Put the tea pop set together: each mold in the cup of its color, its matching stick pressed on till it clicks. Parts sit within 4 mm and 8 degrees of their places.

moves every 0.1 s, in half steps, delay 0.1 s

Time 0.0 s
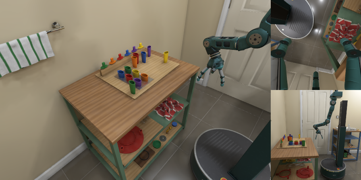C540 R616664466500600500446500584148t500416653i573542653m427542653e639579431

hold
R500500500500504500500t500506500i495497500m505497500
R502500498502512502500t500512500i490494500m510494500
R504498499503522505500i490494500m510494500
R507498497503530507500t500509500i491495500m509495500
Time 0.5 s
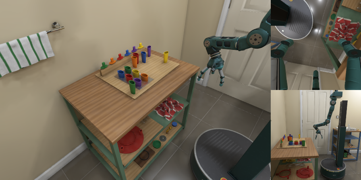C540 R616664466499600501451499587135t500424653i566538653m434538653e640580430

R507496497502534509500t500506500i491495500m509495500
R505496495502538509500t500505500i491495500m509495500
R505494497502538509500t500505500i491495500m509495500
R503492496502538509500t500507500i491495500m509495500
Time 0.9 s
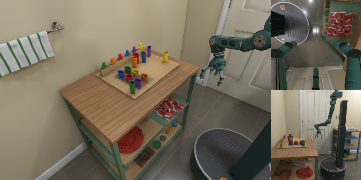C540 R617663466494600503475495597113t500433653i555532653m445532653e644581427

R502490498500538508500t500508500i490495500m510495500
R502488498500538508500t500508500i490494500m510494500
R502486500498538508500t500508500i490494500m510494500
R500486498498538508500t500508500i490494500m510494500
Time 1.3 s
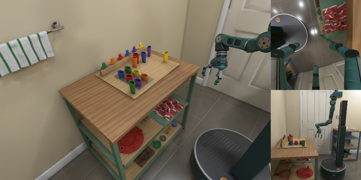C540 R617661466489599506502494600090t500442653i544526653m456526653e647581422

R500484500498538508500t500508500i490494500m510494500
R500484500496538509500t500508500i491495500m509495500
R500482502496538509500t500511500i495497500m505497500
R497480504496536509500t500512500i496498500m504498500
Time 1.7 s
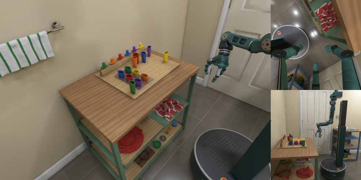C540 R617657466485599507530497595067t500451653i533519653m467519653e649582418

R497480504496536509500t500508500
R497480504494538511500t500510497i485491495m515491495
R498480502494536511500t500503500i499500500m501500500
R496480501493534513500t500503500i502501500m498501500
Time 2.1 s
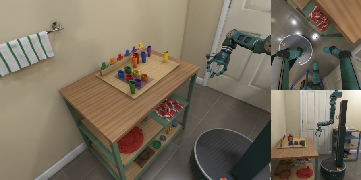C540 R617653466480598508554504584046t500464652i525515651m475515651e650582414

R495484503494530511500t500500501
R498490502494522507500
R500496500497512504500
hold
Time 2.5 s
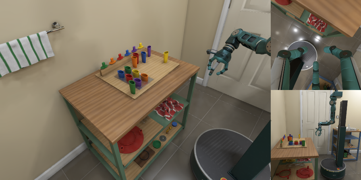C540 R616650467476597508569511572053t500465652i530517652m470517652e650582411

R500500500
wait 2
B500500503
B500500509
B500500520
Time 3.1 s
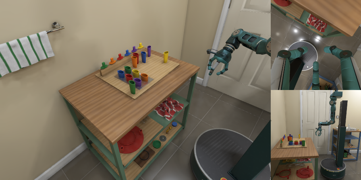C540 R616650466476597508569511571054t500465652i531518652m469518652e650582410

R498500500 B500500530
B500500540
B500500548
B500500557
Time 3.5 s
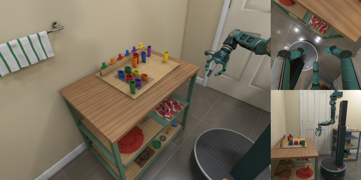C540 R610650463475597506563511576054t500465652i531518652m469518652e650582410

B500500564
B500500570
R500500498 B500500575
B500500579
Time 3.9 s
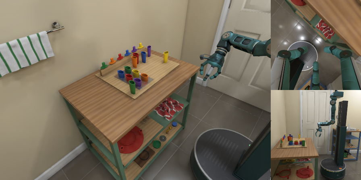C540 R599650453474597502549511587054t500465652i531518652m469518652e648582407

B500500582
B500500584
B500500585
B500500585
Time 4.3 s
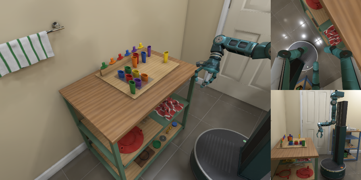C540 R588650437475597496527511596054t500465652i531518652m469518652e646582404

B500500583
B500500579
B500500575
B500500570
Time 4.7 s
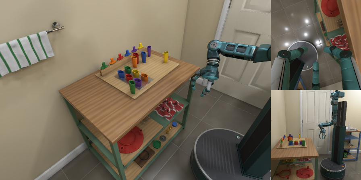C540 R581650418476597490504511599054t500465652i531518652m469518652e645582400

B500500564
B500500556
B500500548
B500500539
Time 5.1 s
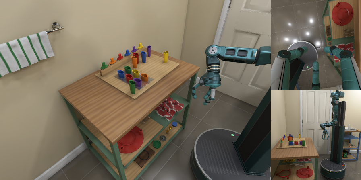C540 R579650403479597486485511598054t500465652i531518652m469518652e644582397

B500500530
R500500502 B500500520
B500500509
B501500498
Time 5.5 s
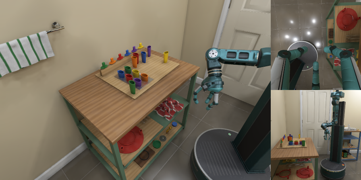C540 R578650395480597484476511596054t500465652i531518652m469518652e644582395

B505500487
B510500475
R498500502 B515500462
B519499451
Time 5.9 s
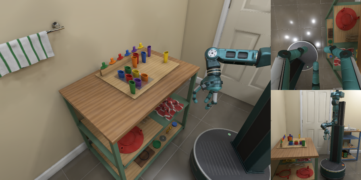C540 R577650398479597484479511597054t500465652i531518652m469518652e642582396

B523499442
B526498435
R500500502 B529498428
B531498422
